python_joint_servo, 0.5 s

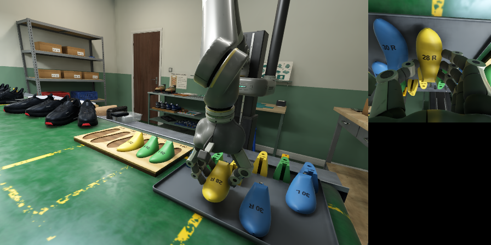R joints -7 60 18 82 -33 69 94, 574 202 72, -30 -3 -95, 9 -100 0, 49, tips 0 -37 175, 30 35 178, 0 35 178, -30 31 178. Torso joints 852. Base. Camera 966 358 317, -78 -57 -26, -60 80 7
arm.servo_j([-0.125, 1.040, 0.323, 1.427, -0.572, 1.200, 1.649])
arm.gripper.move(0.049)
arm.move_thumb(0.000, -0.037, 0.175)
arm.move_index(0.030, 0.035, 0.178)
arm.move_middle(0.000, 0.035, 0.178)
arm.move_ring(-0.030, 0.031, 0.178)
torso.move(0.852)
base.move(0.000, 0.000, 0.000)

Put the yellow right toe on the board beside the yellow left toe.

arm.servo_j([-0.007, 0.883, 0.301, 1.560, -0.559, 1.232, 1.521])
arm.gripper.move(0.034)
arm.move_thumb(0.000, -0.009, 0.166)
arm.move_index(0.030, 0.020, 0.175)
arm.move_middle(0.000, 0.020, 0.175)
arm.move_ring(-0.030, 0.015, 0.174)
